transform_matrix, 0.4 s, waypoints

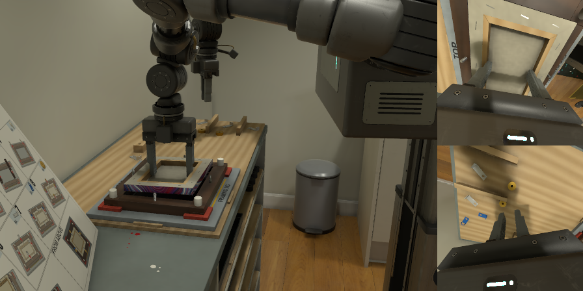R 417 -511 131, 0 0 -100, -37 93 0, 20. L 460 -52 66, -2 3 -100, -99 14 3, 75. Base. Camera 300 968 472, 5 -95 -32, -100 -5 1
right matrix: -0.930 -0.368 0.002 0.417 -0.368 0.930 0.004 -0.511 -0.003 0.003 -1.000 0.131; gripper: 0.020
left matrix: -0.143 -0.989 -0.024 0.460 -0.989 0.142 0.029 -0.052 -0.025 0.028 -0.999 0.066; gripper: 0.075
base: 0.000 0.000 0.000

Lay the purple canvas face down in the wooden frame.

right matrix: -0.930 -0.367 0.001 0.417 -0.367 0.930 0.004 -0.511 -0.002 0.003 -1.000 0.131
left matrix: -0.139 -0.990 -0.023 0.462 -0.990 0.139 0.027 -0.054 -0.023 0.027 -0.999 0.060; gripper: 0.079
